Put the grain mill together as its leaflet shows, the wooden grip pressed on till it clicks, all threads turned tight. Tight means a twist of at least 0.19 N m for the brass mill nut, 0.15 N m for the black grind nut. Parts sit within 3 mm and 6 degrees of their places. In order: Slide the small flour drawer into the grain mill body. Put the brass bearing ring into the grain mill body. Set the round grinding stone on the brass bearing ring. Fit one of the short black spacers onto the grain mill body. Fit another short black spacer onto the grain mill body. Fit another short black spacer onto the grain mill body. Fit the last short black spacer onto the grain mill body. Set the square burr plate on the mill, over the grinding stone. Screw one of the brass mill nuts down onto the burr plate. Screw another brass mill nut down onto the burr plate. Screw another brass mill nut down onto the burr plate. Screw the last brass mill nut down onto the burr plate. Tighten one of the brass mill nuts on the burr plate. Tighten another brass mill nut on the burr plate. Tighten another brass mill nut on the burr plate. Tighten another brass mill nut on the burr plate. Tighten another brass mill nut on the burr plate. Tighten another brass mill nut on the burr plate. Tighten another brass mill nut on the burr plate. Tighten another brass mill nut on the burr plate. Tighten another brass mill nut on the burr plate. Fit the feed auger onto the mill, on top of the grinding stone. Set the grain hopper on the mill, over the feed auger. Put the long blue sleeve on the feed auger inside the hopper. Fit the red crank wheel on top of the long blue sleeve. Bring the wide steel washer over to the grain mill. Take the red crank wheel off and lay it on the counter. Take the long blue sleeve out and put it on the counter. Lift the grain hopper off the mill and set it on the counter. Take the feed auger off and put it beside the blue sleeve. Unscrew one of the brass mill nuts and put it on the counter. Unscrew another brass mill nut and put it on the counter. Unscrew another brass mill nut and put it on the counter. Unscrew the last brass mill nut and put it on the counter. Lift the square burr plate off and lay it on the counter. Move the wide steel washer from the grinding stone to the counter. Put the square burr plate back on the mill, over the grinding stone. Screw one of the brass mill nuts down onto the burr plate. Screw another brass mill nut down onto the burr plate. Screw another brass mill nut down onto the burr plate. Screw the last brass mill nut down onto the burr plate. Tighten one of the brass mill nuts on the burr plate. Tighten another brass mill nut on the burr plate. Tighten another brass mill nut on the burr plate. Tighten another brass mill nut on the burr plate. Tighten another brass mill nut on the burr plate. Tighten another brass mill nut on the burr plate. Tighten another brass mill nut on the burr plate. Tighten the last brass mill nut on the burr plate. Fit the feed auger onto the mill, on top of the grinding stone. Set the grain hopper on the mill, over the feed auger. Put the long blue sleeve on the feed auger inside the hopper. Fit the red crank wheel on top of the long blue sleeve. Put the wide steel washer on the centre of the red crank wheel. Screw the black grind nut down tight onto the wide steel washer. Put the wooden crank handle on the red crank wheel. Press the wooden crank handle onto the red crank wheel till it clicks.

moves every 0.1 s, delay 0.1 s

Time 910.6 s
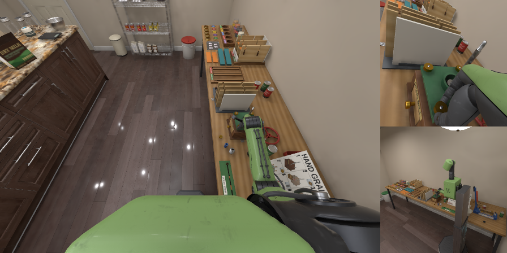C558 R581670357492599506557500582008t516530624i515562625m507544570r490540562e572629259 E500558

R498499501494485491500m500500497
R498499501495485491500t502531487m500500497r500500497
R497499501496484491500
R497499501497484491500i506469486m500500497r500501497
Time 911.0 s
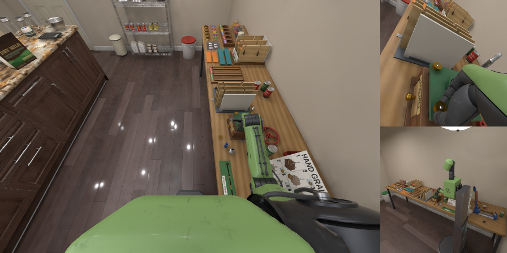C558 R581669357503600499541500591007t517530624i515562625m507544567r490540559e571628261 E500558

R497499500497484490500
R498500500497484490500
R497500500498484490500t501530487i506469485m499501498r500501499
R497500499499485490500
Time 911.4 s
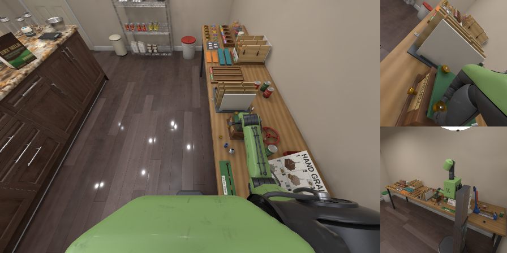C558 R581669357518598497518500598007t517530624i515562625m507544564r490541557e570629261 E500558

R497500499499485490500
R497500499499485490500r500502499
R497500499500485490500
R497501498501485489500
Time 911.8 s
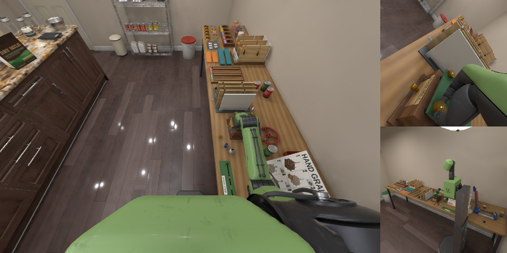C558 R581669357532595502496500600008t517531624i516562625m506545563r490543556e569629260 E500558

R498501498501485489500
R498501498502485489500
R498501498503486489500
R498501498502490492500
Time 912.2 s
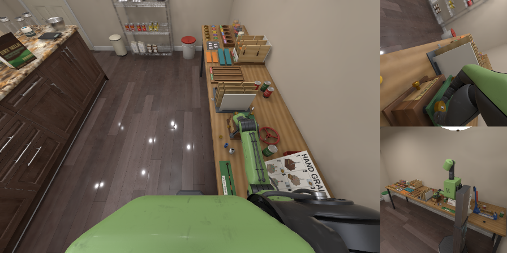C558 R580669357545588513474500597008t517531624i516562625m506545563r490544555e568631256 E500558

hold
R500500499
hold
Rt500526490i505473488
Rt500511497i502488496
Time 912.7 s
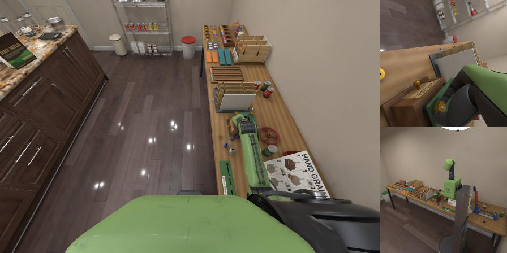C558 R580669357549586517468500595008t516531624i515563625m506545563r490544555e568631254 E500558

Rt500499500i500501500
Rt500498500i500501500
Rt500497500i500502500
Rt500496500i500503500
Rt500495500i500504499m500499504r500498504
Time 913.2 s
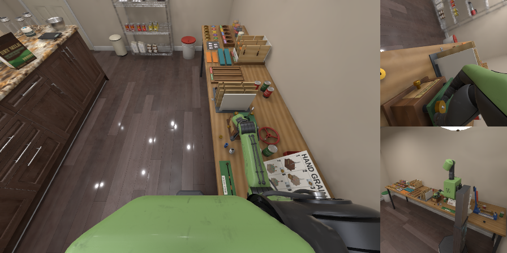C558 R580669357549586517468500595011t516529624i515566626m506545563r490544555e568631254 E500558

Ri500504500r500499505
Rt499498500i500502500m500500506r500499505
R500499501499505504500m500500506r500499505
R501499501498511508500t499500501m500500503r500499505
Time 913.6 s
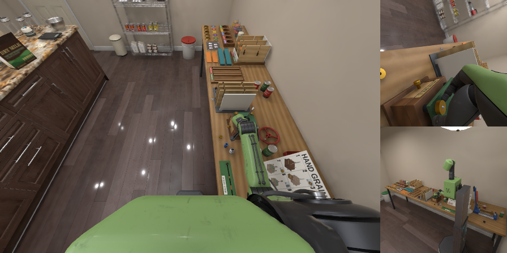C558 R580669356549586516468500595018t516524624i515570625m506544567r490542560e568631254 E500558

R501498502498514511500m500500502r500498504
R501499502498515511500m500500502
R502499502498515511500m500499503r500499501
R502499501499515510500m500500502
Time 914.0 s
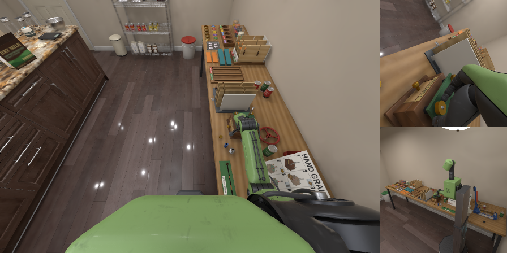C558 R580669357538592506486500599018t515524625i515570625m506544571r490540565e568630257 E500558

R502499501500516510500m500500502
R502499501501516510500
R502499501501516510500
R502500500501516510500
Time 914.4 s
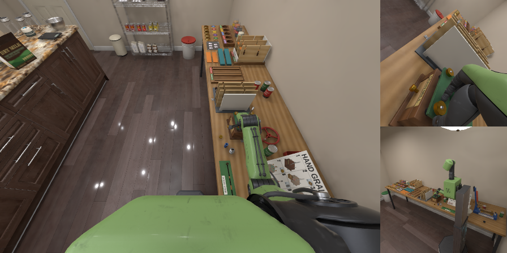C558 R581669357522597498512500599017t515524625i515570625m506543574r490540566e569629261 E500558

R502500500502516510500
R502500499503516509500
R502499499504515509500
R502499499504515509500
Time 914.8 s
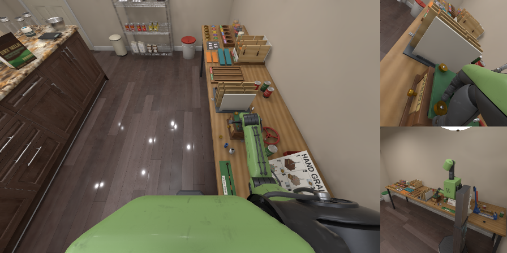C558 R581669357509600497532500595017t515524625i515570625m506543574r490540566e570628261 E500558

R501500500503511506500
R500500500
hold
hold
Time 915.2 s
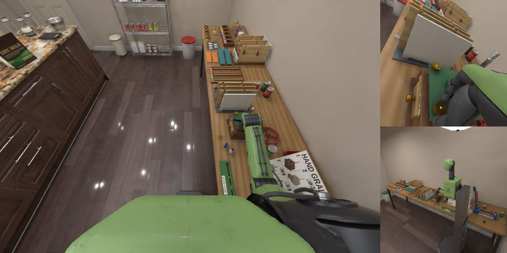C558 R581669357500600500546500589017t515524625i515570625m506543574r490540566e571628261 E500558

R500500500500500500500t500499500i500501500
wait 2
R499500499
R497500495499499500500
R494500491
R491500493500497500500
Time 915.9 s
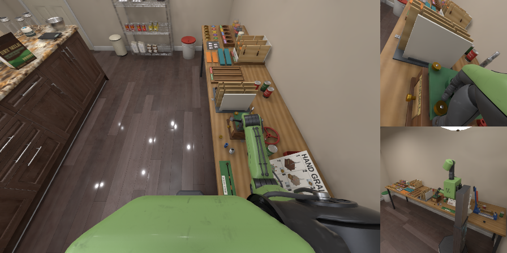C558 R581669356500600500545500589019t515523625i515571625m506543574r490540566e571629260 E500558

R487500497500495500500
R486500496500495500500i500495500
R488500491500497500500i500492499
R493500487i501491499
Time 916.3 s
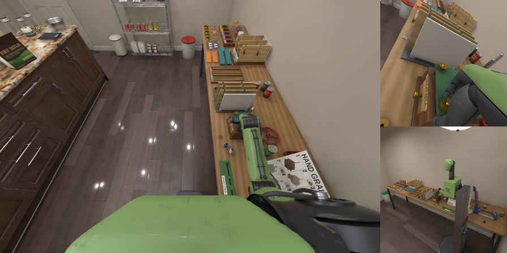C558 R576669354500600500541500591022t515523625i515577626m506543574r490540566e569630258 E500558

R498501484i501489499
R506501484499503500500i500489498
R512501487500505500500
R515500494500506500500
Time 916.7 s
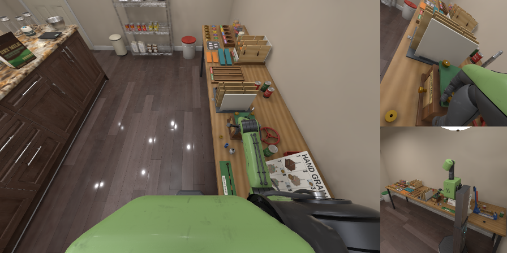C558 R576669348500600500541500591016t515523625i516566625m506543574r490540566e571631252 E500558

R515500501500505500500i499503501
R511500507500504500500i499505501
R507500510
R503499513i500505501
